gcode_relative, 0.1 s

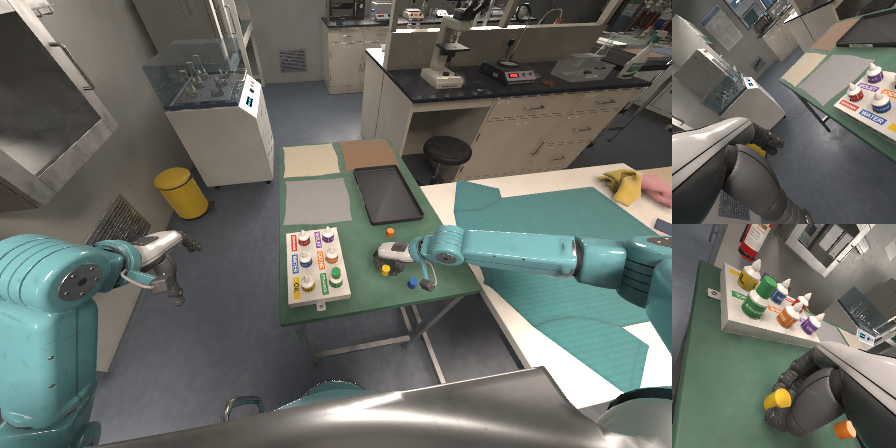R 423 -201 831, 0 1 -100, 69 73 0, 16, tips 15 30 124, 21 62 126, 4 61 125. L 379 254 1020, 0 0 -100, -100 0 0, 96, tips 15 12 123, 21 -106 124, 4 -106 125. Base. Head -8 50. Camera 123 -11 1425, 64 -9 -77, -14 -99 0

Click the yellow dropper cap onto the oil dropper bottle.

T1 G91 G1 X-0.4 Y-0.8 Z15.6 A0.0 B0.0 C0.0 S1.8
